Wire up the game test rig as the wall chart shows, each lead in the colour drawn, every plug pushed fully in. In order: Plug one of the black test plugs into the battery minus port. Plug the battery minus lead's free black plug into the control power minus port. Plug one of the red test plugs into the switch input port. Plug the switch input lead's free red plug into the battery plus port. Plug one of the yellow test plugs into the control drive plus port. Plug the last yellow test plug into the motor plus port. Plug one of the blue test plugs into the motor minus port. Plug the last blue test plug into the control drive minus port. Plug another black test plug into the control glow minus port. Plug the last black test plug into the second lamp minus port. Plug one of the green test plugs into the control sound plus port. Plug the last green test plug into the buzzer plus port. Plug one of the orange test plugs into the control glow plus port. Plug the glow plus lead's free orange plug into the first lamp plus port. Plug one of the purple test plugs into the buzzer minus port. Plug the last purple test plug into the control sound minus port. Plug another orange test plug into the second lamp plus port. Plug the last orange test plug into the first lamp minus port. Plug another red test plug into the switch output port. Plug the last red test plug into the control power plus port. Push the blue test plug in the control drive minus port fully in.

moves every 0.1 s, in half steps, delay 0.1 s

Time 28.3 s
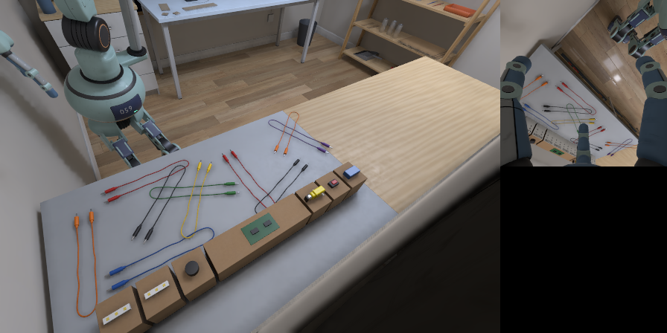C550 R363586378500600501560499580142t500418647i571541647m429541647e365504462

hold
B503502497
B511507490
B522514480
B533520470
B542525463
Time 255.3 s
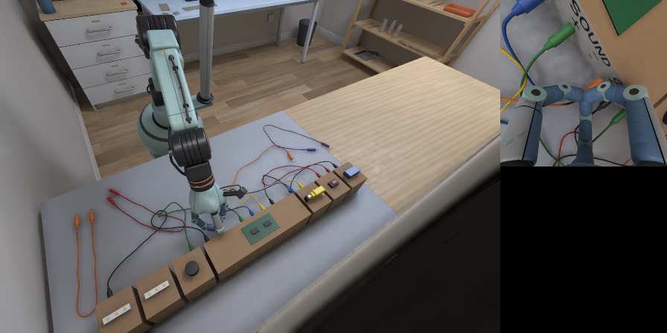C550 R487648318520593469447483417001t500492634i508504630m494507635e443566415

R504502495488500491500t500516487i487493489m520485479
R506502494477500483500t500519484i483491485m523483474
R505500493471500482500
R507498492470500480500i484491485m524483474
R510498490470498480500
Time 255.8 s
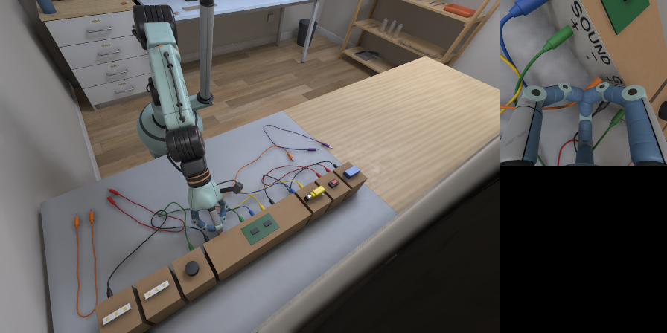C550 R487648317531582452444475421000t500493634i506503630m494507635e440561421

R508500489471500482500
R505500488481502490500
R506498485
R506498490
R503498494
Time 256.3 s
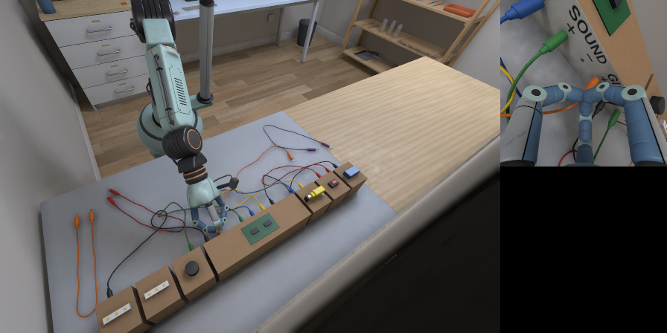C550 R488648317537572442442469425000t500493633i506503630m494507635e439559424

hold
hold
R503500496
R499498498t500512489i490495489m517487481
R498498501t500498496i501501498m502496492
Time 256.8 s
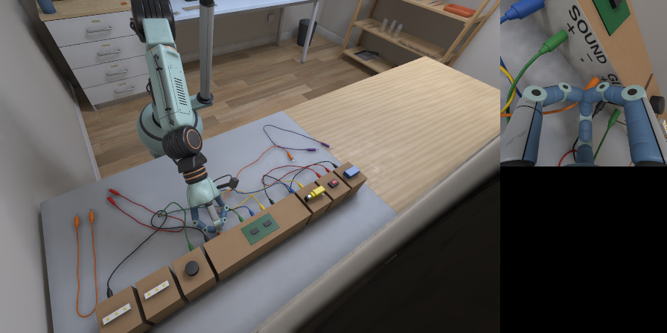C550 R487648317537572442442469425000t500493634i506503630m494507635e439559424

R497498504t500488499i510506502m490502497
R494496510t500487501i510507503m488504498
R492492518t500489502m487505501
R498484533503498496500t500496500m494502501
R508474551508498493500m498500501
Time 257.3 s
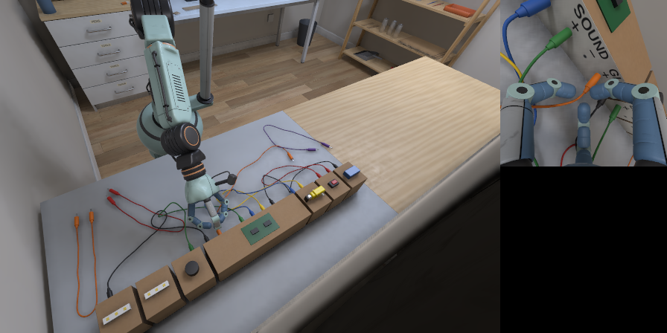C550 R486646321538572442442470425025t500479633i516509632m482510632e438557428

R522470572518498492500t500501500
R537468587526500490500t500501500m501500500
R549470592533500489500
R554472593537502493500
R556474592538504499500
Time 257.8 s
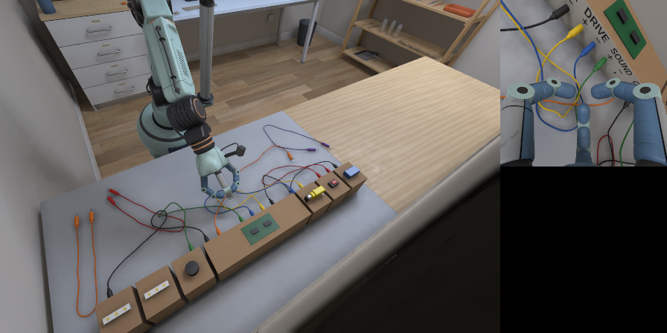C550 R496639341544579457440491421024t500480633i517510632m482510633e435552438

R557476590537506505500
R560478590535508510500
R563476593531510515500
R565478592527512519500
R564478590522514522500
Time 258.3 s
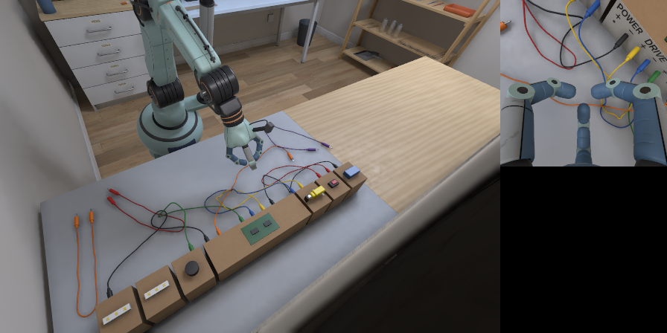C550 R511632367535592480433509426024t500480633i517510632m482510632e434551443

R565480592514516524500
R565482592506518524500
R565482592501518522500
R565482592496518521500
R558486584493514516500
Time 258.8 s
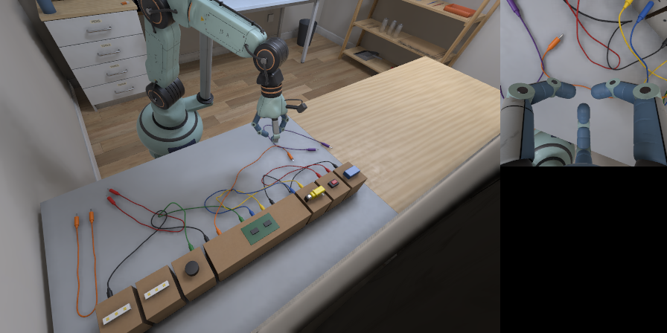C550 R528627391511598482421497438024t500480633i517510632m482510632e442553441

R551490570491512509500
R538492552494506506500
R526496538497500502500
R512500518
hold
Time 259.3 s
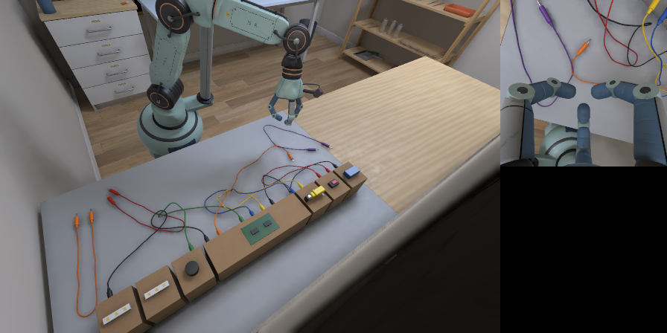C550 R538625407502597476418488444024t500480633i517510632m482510632e453556442

hold
R500500500
R500502500
R506512499498498501500
R511526496496494500500
R514550492486482496500
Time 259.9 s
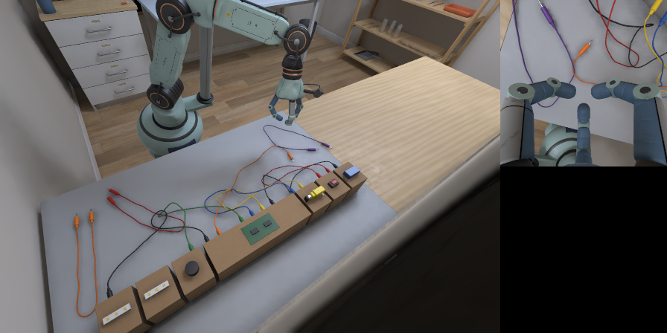C550 R539627406503597475419487443024t500480633i517510632m482510632e454557442

R514568492477470492500
R512568493476468493500
R510560492479472496500
R507546492486482496500
R505530493
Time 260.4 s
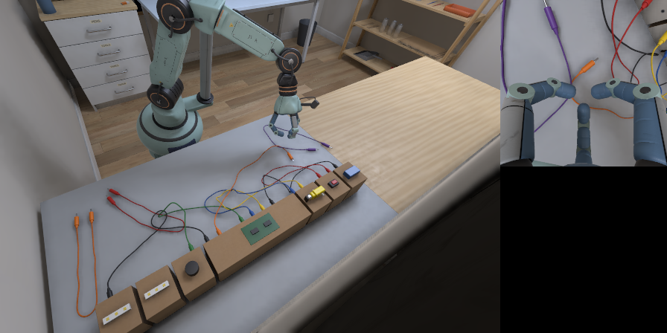C550 R543642404513591461433480429024t500480633i517510632m482510632e453556443

R503516496497498499500
hold
R500500500
hold
R501504497503500501500
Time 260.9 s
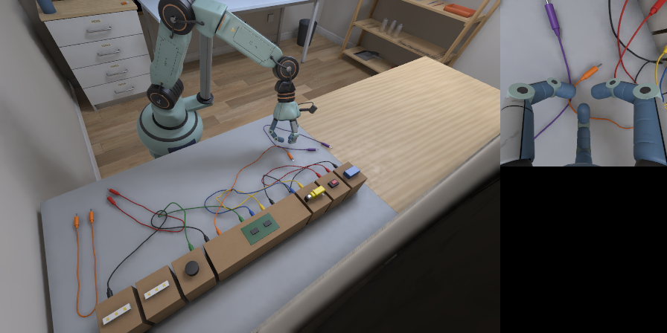C550 R543646403516590459435478427024t500480633i517510632m482510632e454557442

R505526484509500504500
R509546472516500507500
R509548475512500505500
R505536484
R502524492
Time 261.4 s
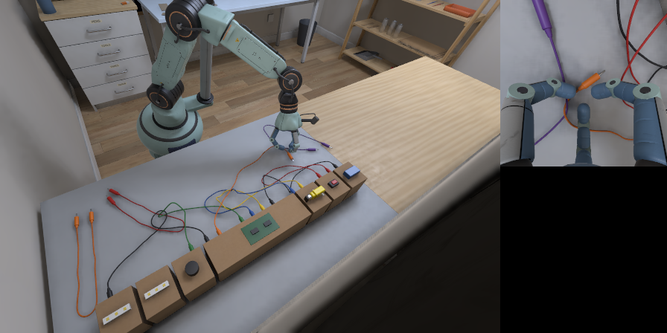C550 R545653399512593466436482426024t500480633i517510632m482510632e459560439

R503518494
R503512496
R501510497
Ri501500502
Rt500499501m499500501
Ri502501502
Rm499500502
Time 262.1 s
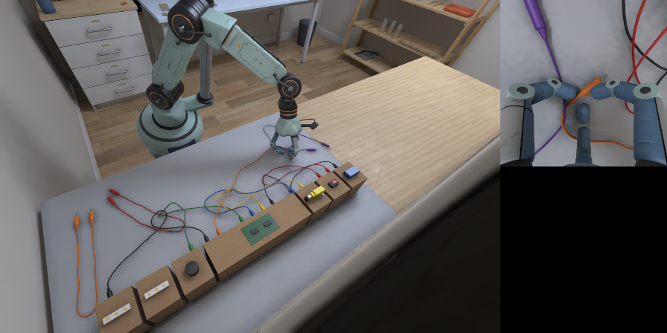C550 R545657397513593466436482426023t500481632i516510631m483510632e461562438

Rt500504501i498498502m503498501
R501508497
Rt500504501i497498502m503498501
Rt500504500i497498501m504497500
R500508500t500504500i497498501m504497500
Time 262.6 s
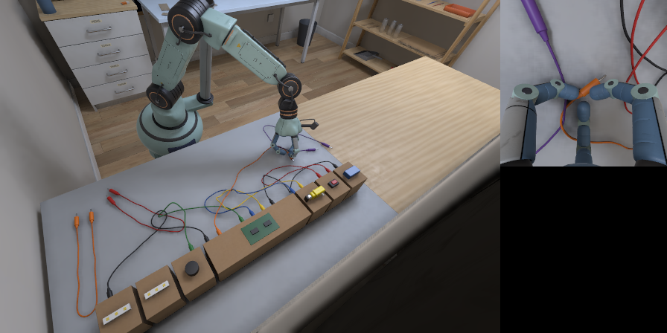C550 R545657397513593466435482426017t500485633i515509631m486508633e461562438

Rt500504500i497498501m504497500
Rt500499500m504498500
Rm505498500
Rm505498500
Ri501500501m505497500
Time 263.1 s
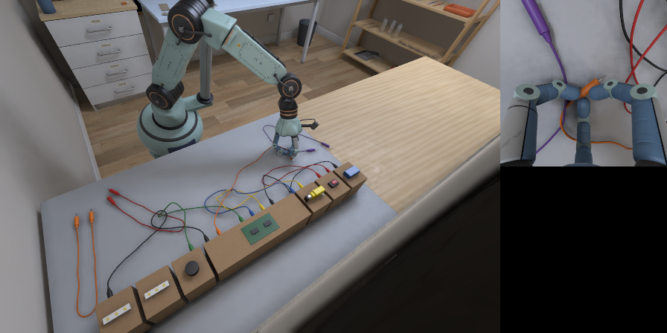C550 R546656397513593466435482426010t500486633i514508631m492505633e461562438

Rm502498500
Rt500503498i498499499m503498497
Rt500504498i495497499m504497496
Rm504497496
hold
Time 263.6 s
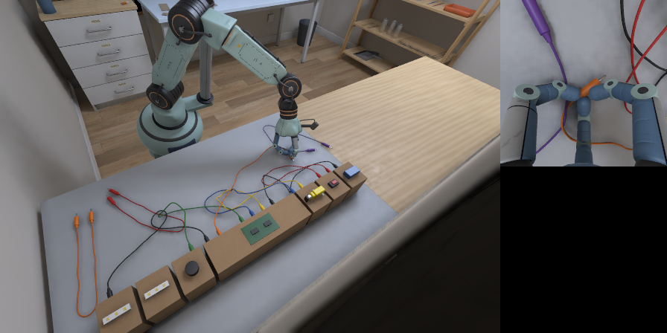C550 R545657397513593466435482426008t500487632i514508630m494504633e461562438

hold
hold
R500504500m505497496
R500498500
R500490500
R500480500t500503499
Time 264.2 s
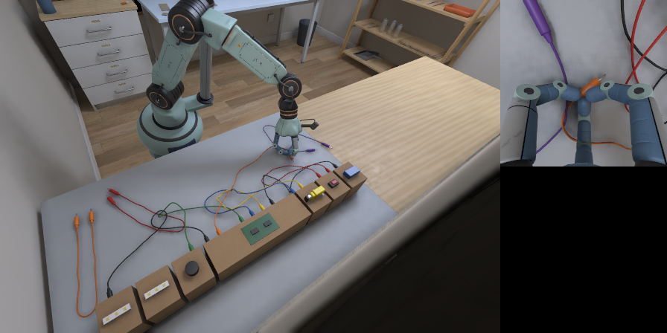C550 R545657397513593466436482426006t500487632i511506629m494504633e461562438

R500470500i500501501m503497497
R500464500
R500464500m504496497
R500468500
R500480500
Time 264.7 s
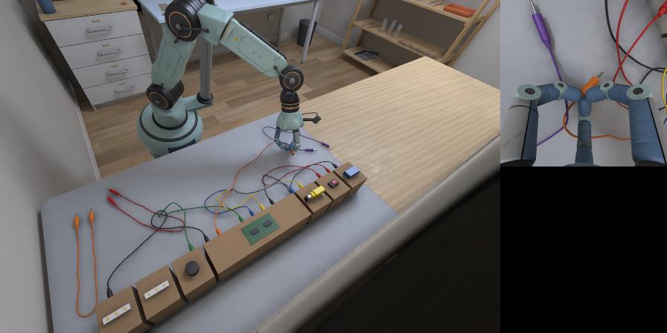C550 R545649397513593466436482426005t500488632i510506630m495505633e459560439

Rm503496497
hold
hold
R487474505i499500500m504496496
R467446507i499499500
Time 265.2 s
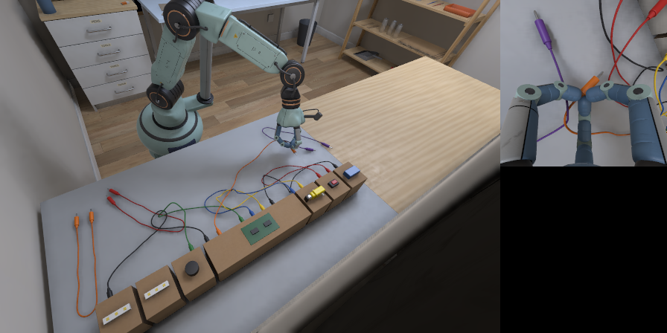C550 R545646397513593466436482426005t500488632i511506631m495505634e458560440

R441430492499500498500
R420430471499498498500t500504498i498499499m505495495
R407442453499498498500m506495494
R403454442497498499500t500505497i497498498m507494493
R402466431497498499500i497498498m508493493
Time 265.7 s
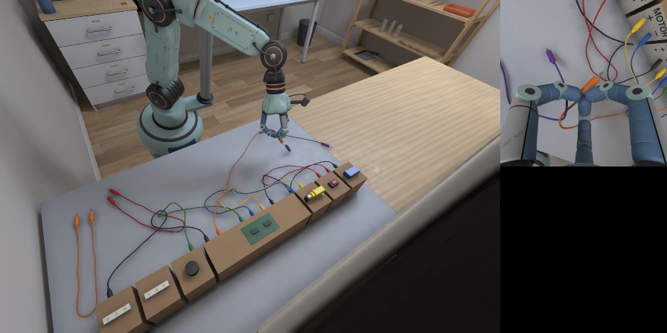C550 R529630392515593466436483425004t500488632i510506630m495505634e440552444

R402476427497498499500t500506496i496498498m509493492
R405482425496498497500m510492491
R406486422496498497500
R407492419496498497500m509492491
R409496415i498499499m508493492
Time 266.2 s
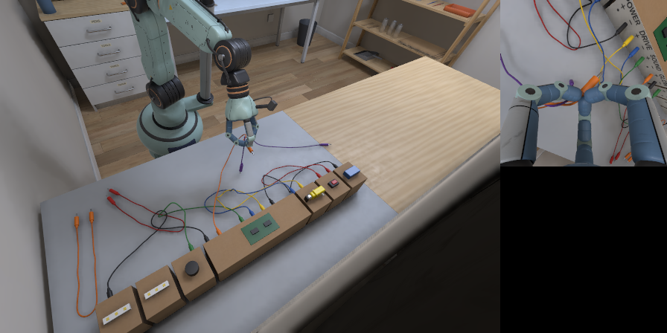C550 R502624372519591464438483424003t500488632i509505629m495505634e426548451

R410500413496498500500t500505497
R413504414495498498500t500506496
R414508411495498498500i497499499m509492491
R417512409495498498500
R420518405496498497500
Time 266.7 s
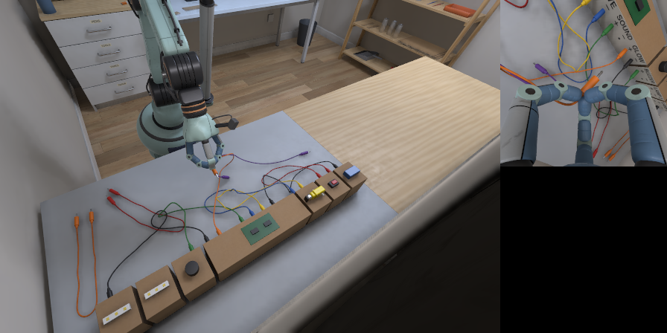C550 R478624349522590462439483423003t500488632i509505630m495505634e429549450

R422522406496498497500
R425528402t500507496i495497497m510492491
R430532404496498500500
R438542402495498498500
R451550404496498497500
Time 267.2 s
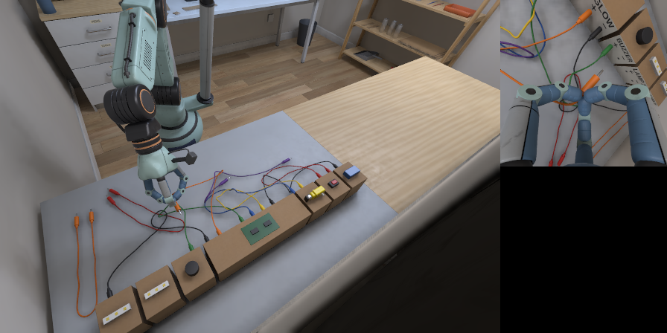C550 R457630323525588461440482422002t500489632i508504629m495504634e432554432

R470554414
R486556425497500499500
R500548447
R509536467497500499500
R508518486i496499498m509493492
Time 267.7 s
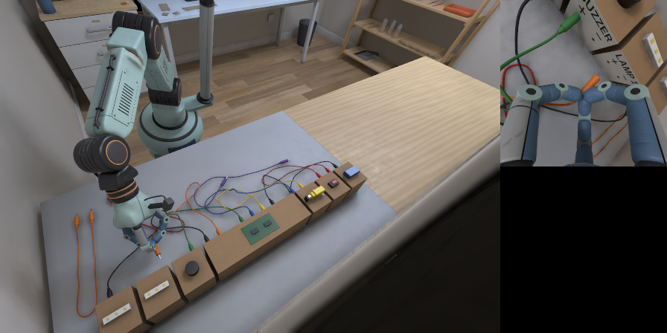C550 R450645301527587460441482422002t500489632i508504629m495504634e431566410

R504508495t500505497i498499499m508494493
hold
hold
R506498494497504499500i497499499
R512500489496506497500
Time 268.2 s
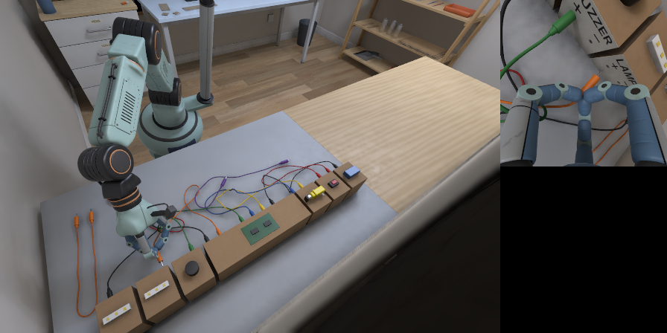C550 R451646300527587459441482422002t500489632i509504630m495504634e431567409

R508504489498506497500
R501508493
R499508494
R499508494
R498508492
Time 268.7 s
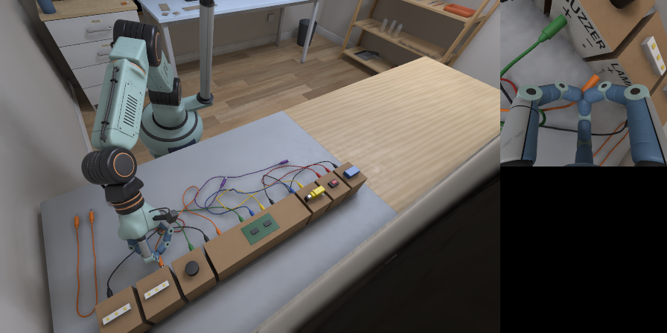C550 R452647297527586457438481424002t500489632i508504630m495504634e431568408

R499508494
R502502495
R506498494
R508496493
R508496493t500506496i497499498m509493492
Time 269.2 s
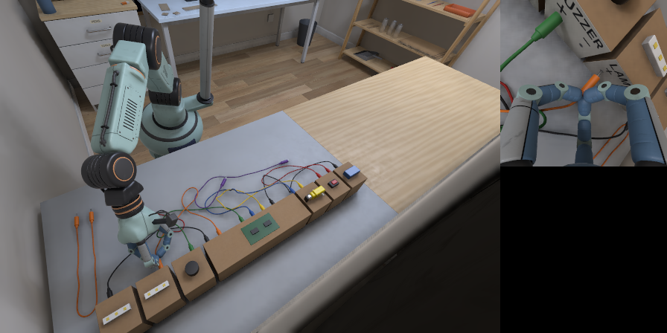C550 R452649296527586457438481424002t500489632i508504630m495504634e431569406

Rt500507496i496498498m510493492
R503502496i495498497m511492491
hold
hold
R504502495493498495500t500512492i490495492m516489485
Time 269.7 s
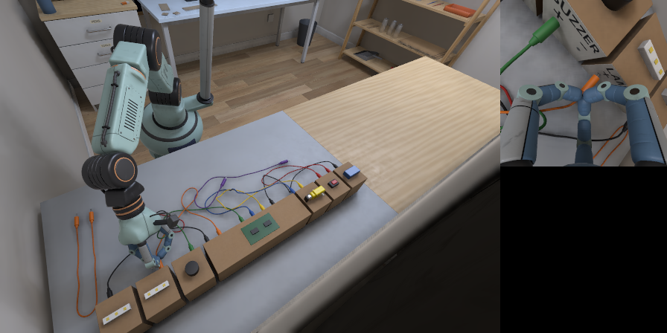C550 R453648295527586457437481424002t500489633i508504630m495504634e432570406

R506502494485498490500t500517487i483491485m522486476
R505500493482500489500m523485475
R506500490482500489500t500517487
R508500489482500487500
R508502489482500489500
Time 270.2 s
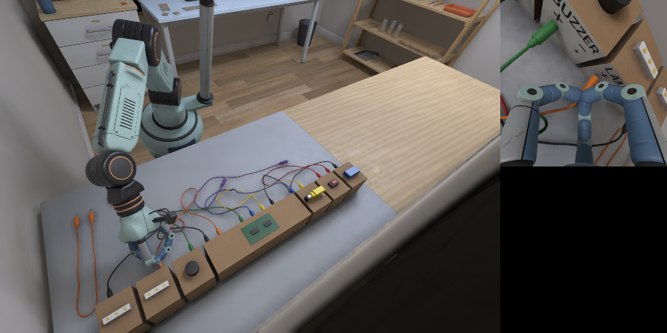C550 R453648294535577446436477426000t500490632i507501629m495505634e431567409

R506500490489502492500
R508498489
R505498493
R503500496
R503500496
